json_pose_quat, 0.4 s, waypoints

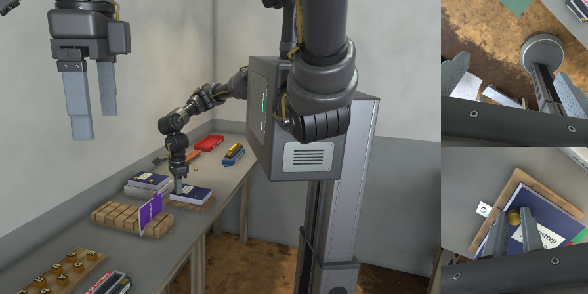R 372 -388 67, 0 0 -100, 34 -94 0, 17. L 426 445 573, 0 0 -100, 0 -100 0, 110. Base. Camera 307 857 668, -8 -95 -31, -100 8 2
{"right": {"position": [0.372, -0.388, 0.067], "rotation": [0.000, -0.985, -0.170, -0.002], "gripper": 0.017}, "left": {"position": [0.426, 0.445, 0.573], "rotation": [0.000, 1.000, 0.000, 0.000], "gripper": 0.110}, "base": [0.000, 0.000, 0.000]}

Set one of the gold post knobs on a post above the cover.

{"right": {"position": [0.371, -0.389, 0.065], "rotation": [-0.001, -0.980, 0.197, -0.002], "gripper": 0.000}, "left": {"position": [0.426, 0.444, 0.573]}}
